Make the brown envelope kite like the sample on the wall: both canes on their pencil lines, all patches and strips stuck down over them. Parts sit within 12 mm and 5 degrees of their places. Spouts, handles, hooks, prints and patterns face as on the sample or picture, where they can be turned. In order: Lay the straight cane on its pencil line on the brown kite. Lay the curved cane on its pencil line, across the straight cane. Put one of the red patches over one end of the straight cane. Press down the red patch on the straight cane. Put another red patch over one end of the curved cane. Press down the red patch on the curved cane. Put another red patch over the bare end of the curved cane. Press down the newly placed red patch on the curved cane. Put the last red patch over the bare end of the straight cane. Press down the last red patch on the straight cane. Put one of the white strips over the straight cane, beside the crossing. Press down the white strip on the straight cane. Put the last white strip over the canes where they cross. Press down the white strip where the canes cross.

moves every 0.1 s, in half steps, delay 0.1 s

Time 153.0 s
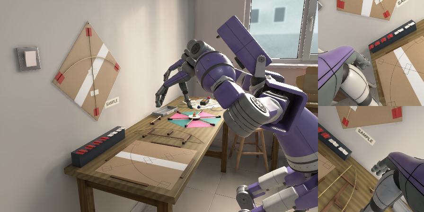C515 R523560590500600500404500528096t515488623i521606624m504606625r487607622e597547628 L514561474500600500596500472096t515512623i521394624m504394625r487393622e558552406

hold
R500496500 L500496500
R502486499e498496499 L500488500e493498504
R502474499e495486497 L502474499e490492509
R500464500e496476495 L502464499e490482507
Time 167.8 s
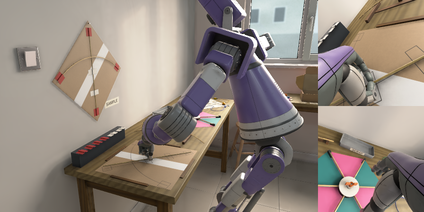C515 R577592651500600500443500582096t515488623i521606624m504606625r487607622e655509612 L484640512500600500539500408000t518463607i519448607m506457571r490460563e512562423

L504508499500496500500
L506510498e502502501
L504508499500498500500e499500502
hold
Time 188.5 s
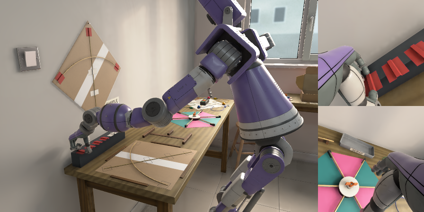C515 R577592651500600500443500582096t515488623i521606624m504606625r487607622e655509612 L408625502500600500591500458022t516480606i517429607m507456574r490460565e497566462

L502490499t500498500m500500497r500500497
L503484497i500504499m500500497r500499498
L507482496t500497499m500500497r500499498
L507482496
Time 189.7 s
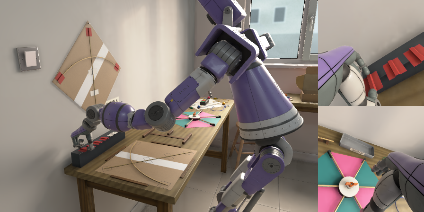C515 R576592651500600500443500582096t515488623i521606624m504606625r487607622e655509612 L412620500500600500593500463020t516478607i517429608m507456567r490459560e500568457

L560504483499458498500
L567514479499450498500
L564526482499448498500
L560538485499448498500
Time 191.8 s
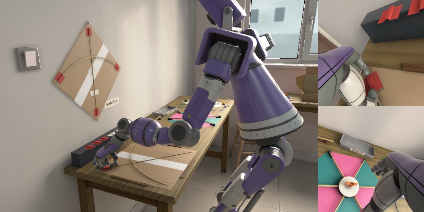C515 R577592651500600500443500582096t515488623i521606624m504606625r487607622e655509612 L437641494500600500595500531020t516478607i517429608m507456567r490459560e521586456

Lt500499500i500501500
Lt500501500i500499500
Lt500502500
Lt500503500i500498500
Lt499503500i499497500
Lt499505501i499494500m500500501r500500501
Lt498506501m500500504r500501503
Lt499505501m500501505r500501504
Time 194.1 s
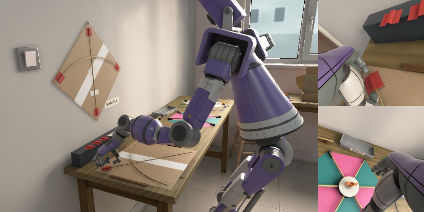C515 R577592651500600500443500582096t515488623i521606624m504606625r487607622e655509612 L440638495504600501595496532029t516484607i516422608m507457574r490460566e522586456

L521522507504500491500
L507526504
L502522501
L504524501
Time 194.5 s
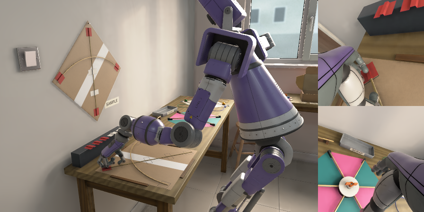C515 R577592651500600500443500582096t515488623i521606624m504606625r487607622e655509612 L444640496509600504594490532029t516484607i516424606m507457574r490460566e524587456

Li499498503
L505522503i499497504
Li499496505
Li499495505
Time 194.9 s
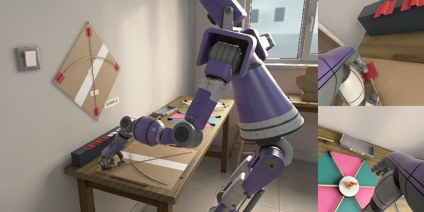C515 R577592651500600500443500582096t515488623i521606624m504606625r487607622e655509612 L444641496507600503594492533028t516484607i517425604m507457574r490460566e524587456

L507520502i499495506
L505512503i498494506
L505504503i498494506
L503486503500502494500i498494506
L497468505499506496500i499494505
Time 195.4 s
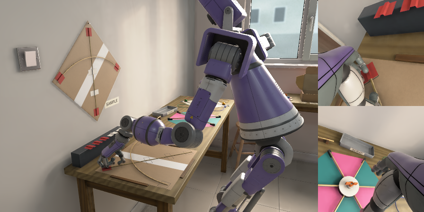C515 R577592651500600500443500582096t515488623i521606624m504606625r487607622e655509612 L444640496508600503594492533029t516484607i516423607m507457574r490460566e524587456

L482444509500516500500
L467426517501526502500i501502497
L452422528501540504500i501504496e451466487
L439430536500550506500
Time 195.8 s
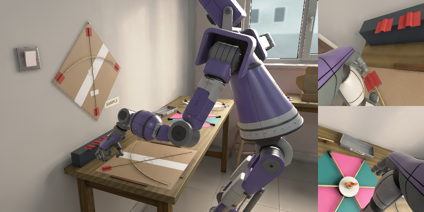C515 R577592651500600500443500582096t515488623i521606624m504606625r487607622e655509612 L441630498508600503597491523031t516484607i515418611m507457574r490460566e520585455

L425446542500558508500
L420468547500558508500
L420486549502554508500
L429502543502546506500i500501500
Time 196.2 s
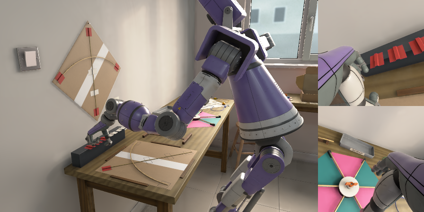C515 R577592651500600500443500582096t515488623i521606624m504606625r487607622e655509612 L426618507504600500599496484030t516484607i516421608m507457574r490460566e508576456

L445508532502534506500
L464508520502522506500
L482506511
L493502504501504502500
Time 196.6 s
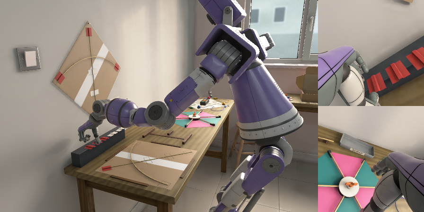C515 R576592651500600500443500582096t515488623i521606624m504606625r487607622e655509612 L415619514500600500591500459029t516484607i516422608m507457574r490460566e500569464

hold
hold
hold
hold
L502510499
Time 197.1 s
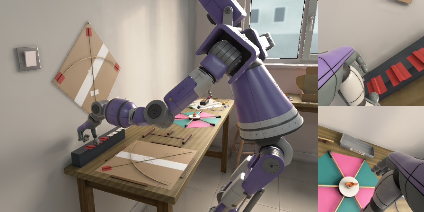C515 R577592651500600500443500582096t515488623i521606624m504606625r487607622e655509612 L414619515500600500591500458029t516484607i516422608m507457574r490460566e499569464

L502520499
L502526499
L502522499
L502518499
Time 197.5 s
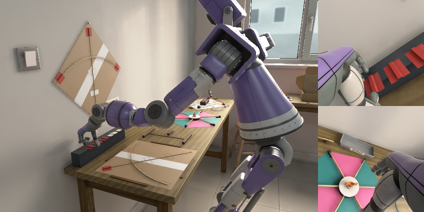C515 R577592651500600500443500582096t515488623i521606624m504606625r487607622e655509612 L414622514500600500591500458029t516484607i516422608m507457574r490460566e500569465

L500512500
hold
Li500499500
L500504500499500498500t500498499i500502500
Lt500495500i500505501
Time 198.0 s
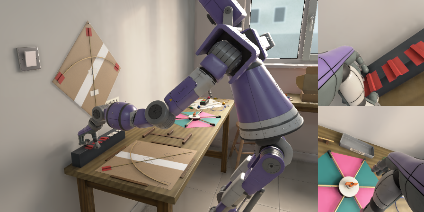C515 R577592651500600500443500582096t515488623i521606624m504606625r487607622e655509612 L414625514499600500591501458029t516484607i516423607m507457574r490460566e500569465

hold
Lt500496500i500504501
Lt500502500i501505500
Li501505500
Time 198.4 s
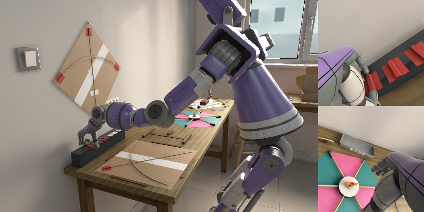C515 R577592651500600500443500582096t515488623i521606624m504606625r487607622e655509612 L414625515500600500591500458023t516480607i517427608m507457574r490460566e500569466

Lt500502500i500502500
Lt500498500m500500499r500500499
Lt500497499i500501499m500500497r500500497
L502500499t500496499i500502499
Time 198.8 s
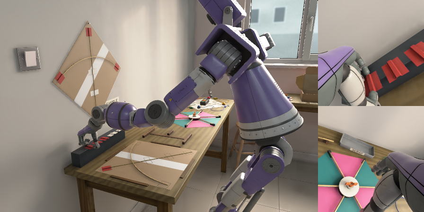C515 R577592651500600500443500582096t515488623i521606624m504606625r487607622e655509612 L414625515500600500591500458023t516481607i517429607m507457574r490460566e500569466

L502496499m500500497r500500497
L503490497i500503500m500500497r500500497
L505486496i500503500m500500497
L505482496i500504500r500499498
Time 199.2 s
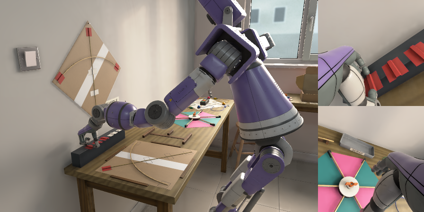C515 R576592651500600500443500582096t515488623i521606624m504606625r487607622e655509612 L415623514500600500591500458020t516479606i517429607m507457569r490460562e500569465

L508482498m500500498
Lt500498500r500499499
hold
L499500498
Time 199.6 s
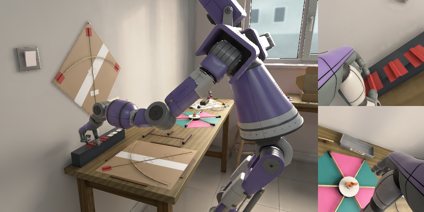C515 R577592651500600500443500582096t515488623i521606624m504606625r487607622e655509612 L416621514500600500591500458020t516479607i517430608m507456567r490459560e500570463

hold
L500500500
L508500506500506500500
L519500515500514500500
L535500528500526500500
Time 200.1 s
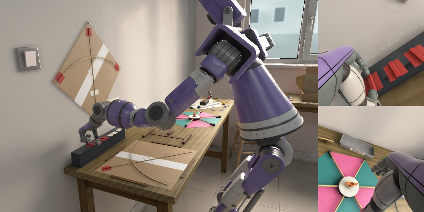C515 R577592651500600500443500582096t515488623i521606624m504606625r487607622e655509612 L416620514500600500590500456020t516479607i517430608m507457567r490459560e500570463

L546500539500538500500
L560498550500548500500
L570498557499556498500
L573500559498558499500
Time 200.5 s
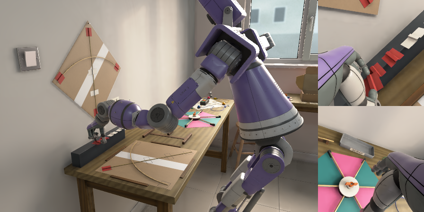C515 R577592651500600500443500582096t515488623i521606624m504606625r487607622e655509612 L425620522500600500576500435020t516479607i517430608m507457567r490459560e502572460

L571500559499558498500
L567504560499558498500
L565510563499558498500
L563520568499558498500
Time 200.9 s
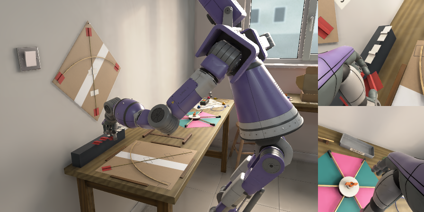C515 R577592651500600500443500582096t515488623i521606624m504606625r487607622e655509612 L439620532500600499548499412020t516479607i517430608m507457567r490459560e503572462

L558528567500558500500
L555532570500558500500
L554536568499558498500
L549536563499552498500
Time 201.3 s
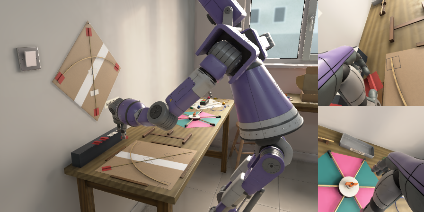C515 R577592651500600500443500582096t515488623i521606624m504606625r487607622e655509612 L453626547499600498503498400020t516479607i517430608m507457567r490459560e502572472

L545538556500544500500
L538538546500534500500
L528534532500522500500
L516526520500510500500
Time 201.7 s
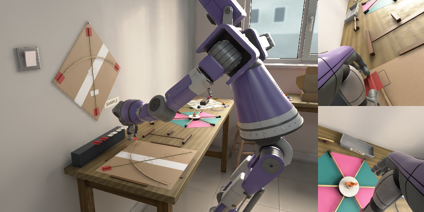C515 R577592651500600500443500582096t515488623i521606624m504606625r487607622e655509612 L462634559500600498471498404020t516479607i517430608m507457567r490459560e502569487

L507518510
L503510503
hold
hold
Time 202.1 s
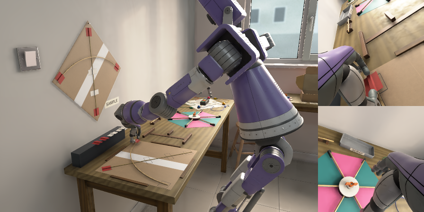C515 R576592651500600500443500582096t515488623i521606624m504606625r487607622e655509612 L465638562500600498466498406020t516479607i517430608m507457567r490459560e503568492

hold
L500506500
L500510500
L500512500498502501500
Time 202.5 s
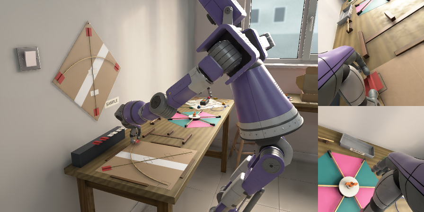C515 R577592651500600500443500582096t515488623i521606624m504606625r487607622e655509612 L465639562500600498467498406020t516479607i517430608m507457567r490459560e503568492

L500512500
L500510500
L500506500
hold
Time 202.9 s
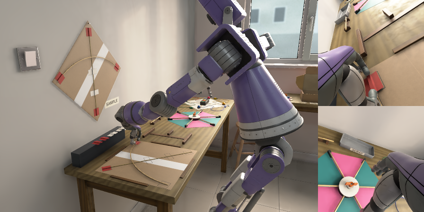C515 R577592651500600500443500582096t515488623i521606624m504606625r487607622e655509612 L465641562499600497466497406020t516479607i517430608m507457567r490459560e503567494

Lt500499499
Lt500499500i500501500
Lt500501500i500499500
Lt500502500i500498500
Lt500503500i500497500
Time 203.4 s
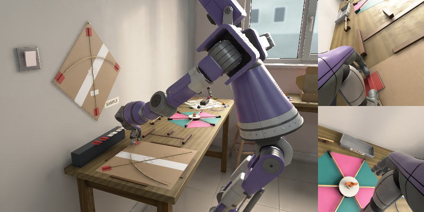C515 R577592651500600500443500582096t515488623i521606624m504606625r487607622e655509612 L465641562499600497466497406021t516479607i517430608m507457567r490459560e503567495

Lt499505500i499493499m500500502r500501502
Lm500500505r500501504
Lm500500506r500501505
Lt500501500
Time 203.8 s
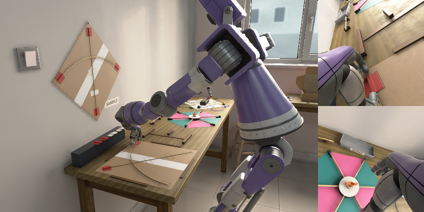C515 R577592651500600500443500582096t515488623i521606624m504606625r487607622e655509612 L465641562499600497466497406029t515484607i516423607m507457570r490460563e503567495

Lr500500502
Lm500500501r500500501
L500498500
L500496500
hold
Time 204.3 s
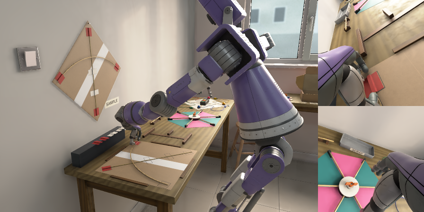C515 R577592651500600500443500582096t515488623i521606624m504606625r487607622e655509612 L465641562499600497466497406030t515484607i516422607m507457574r490460566e503567494

hold
hold
L500494500
L499486496498498501500
L494484485493498504500
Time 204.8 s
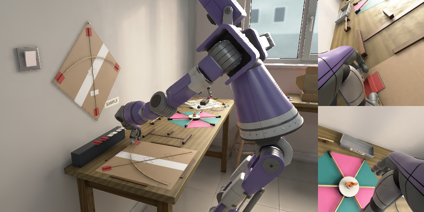C515 R577592651500600500443500582096t515488623i521606624m504606625r487607622e655509612 L465640562499600497466497406030t515484607i516422607m507457574r490460566e503567494

L490488472485498506500
L488498466481498505500
L491508467483498505500
L495518481490498503500
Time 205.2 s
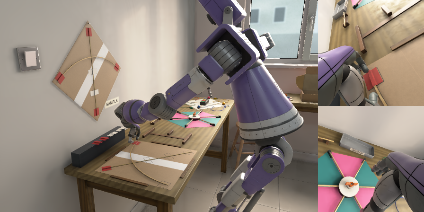C515 R577592651500600500443500582096t515488623i521606624m504606625r487607622e655509612 L463638557496599488467487406030t515484607i516422607m507457574r490460566e502568489

L498526492
L500522500
L499522496498500501500i499498502
L498522494i499497504
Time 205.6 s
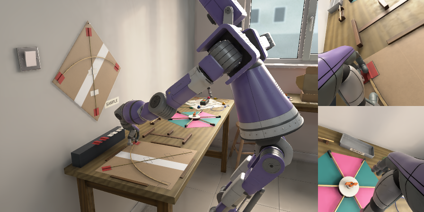C515 R577592651500600500443500582096t515488623i521606624m504606625r487607622e655508612 L462640555495599485468484407029t515484607i517424605m507457574r490460566e502567490

Li499495505
hold
L500520492i498493506
L500518492i498492507
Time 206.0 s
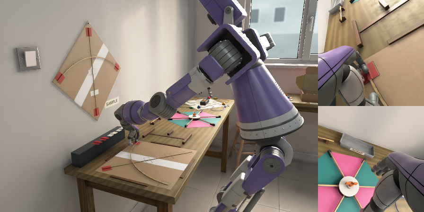C515 R577592651500600500443500582096t515488623i521606624m504606625r487607622e655509612 L462641555495599486468485406028t515484607i517426604m507457574r490460566e502567491

L500512492i497491507
L500504492i497490507
L498488492494496502500
L496470493496492501500i498491505
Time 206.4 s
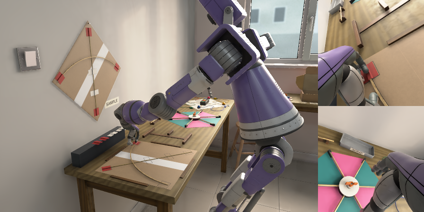C515 R577592651500600500443500582096t515488623i521606624m504606625r487607622e655509612 L462639554495599485468485406029t515484607i516423608m507457574r490460566e502568490

L487450491499484502500i499494502
L480434489501472504500i501503498
L470430481505458503500i501506496e488500443
L461432473507448502500i501506496
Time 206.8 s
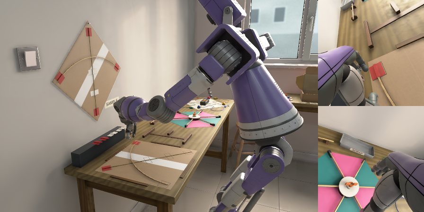C515 R576592651500600500443500582096t515488623i521606624m504606625r487607622e655509612 L460630553495599484479484404033t515484607i515416612m507457574r490460566e501569482

L454446469507442502500
L449456465507440502500
L441474460507438502500
L434488458507438502500
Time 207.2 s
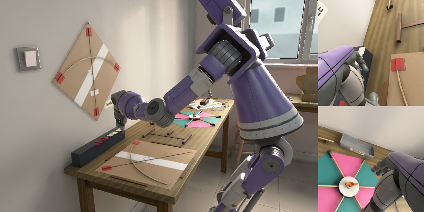C515 R577592651500600500443500582096t515488623i521606624m504606625r487607622e655509612 L449617546499599489525489404030t516484607i516422608m507457574r490460566e499569471

L433502454507440504500
L431508453507440504500
L431510453507440504500
L429510453507440504500
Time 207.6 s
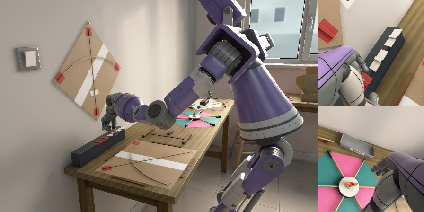C515 R577592651500600500443500582096t515488623i521606624m504606625r487607622e655509612 L435617536501600494564495423030t516484607i516422608m507457574r490460566e500570467

L436510458505446505500
L446508463505454503500
L464506475503468503500
L477504484502478501500
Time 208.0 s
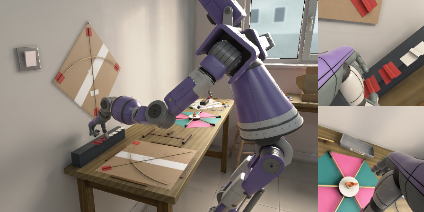C515 R577592651500600500443500582096t515488623i521606624m504606625r487607622e655509612 L422619528501600499587499451030t516484607i516422608m507457574r490460566e500570468

L488502493
L495500497
hold
hold
L500510500
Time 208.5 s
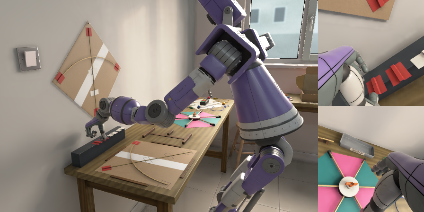C515 R576592651500600500443500582096t515488623i521606624m504606625r487607622e655509612 L420619527500600500590500457030t516484607i516422608m507457574r490460566e500570469

L500518500
L502524499
L502522499
L500518500
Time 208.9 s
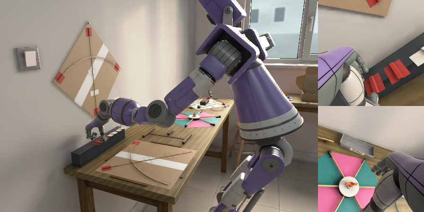C515 R576592651500600500443500582096t515488623i521606624m504606625r487607622e655509612 L420622527500600500590500457030t516484607i516422608m507457574r490460566e500570470

L500510500
L500504500
L500504500t500498499i500503500
Lt501496499i501505500
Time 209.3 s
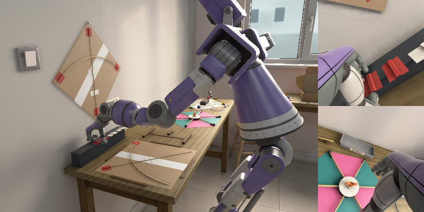C515 R577592651500600500443500582096t515488623i521606624m504606625r487607622e655509612 L420625527500600500590500457030t516484607i516422607m507457574r490460566e501571470

Lt501495499
Lt501495500i500504501
Li500504501
Lt500502500i500504501
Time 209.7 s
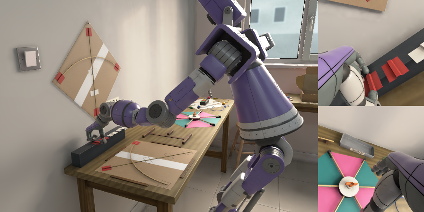C515 R577592651500600500443500582096t515488623i521606624m504606625r487607622e655509612 L420625527500600500590500457023t516480606i517427607m507457574r490460566e501571471

Li501505500
Lt500500499i500501500
Lt500497499i500501499m500500498r500500498
L502500499i500501500m500500497r500500497
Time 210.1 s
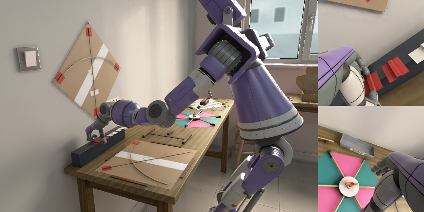C515 R577592651500600500443500582096t515488623i521606624m504606625r487607622e655509612 L420625527500600500590500457023t516482606i517430607m507457574r490460566e501571471

L502496499t500498500i500502500m500500497
L501490498m500500497r500500497
L503484497t500499500i501504499m500500497
L507482496t500498500r500499498
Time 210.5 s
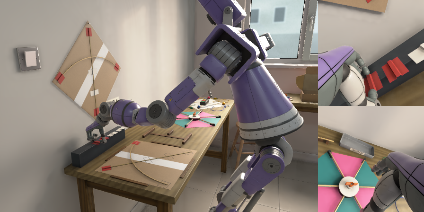C515 R576592651500600500443500582096t515488623i521606624m504606625r487607622e655509612 L420624527500600500590500457021t516479606i517430607m507457570r490460562e501571470

L508482498m500500498r500499498
hold
L502496499i500503499
hold
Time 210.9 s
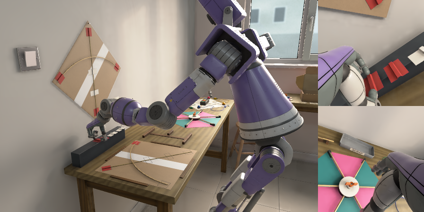C515 R577592651500600500443500582096t515488623i521606624m504606625r487607622e655509612 L421620526500600500590500457020t517479607i517430608m507457568r490459560e501571468

hold
L510500491
L524500481
L547500466501502502500
